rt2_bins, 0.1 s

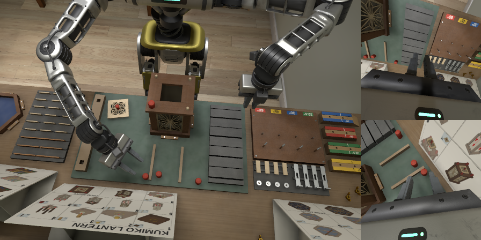R 591 -74 908, 25 61 -75, 92 -38 -1, 41. L 412 286 1083, 1 0 -100, 1 100 0, 16. Base. Camera 822 78 1746, -45 -1 -89, -8 100 3

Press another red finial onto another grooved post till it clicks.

0 132 129 123 128 128 128 160 128 128 128 128 128 128 218 128 128 128
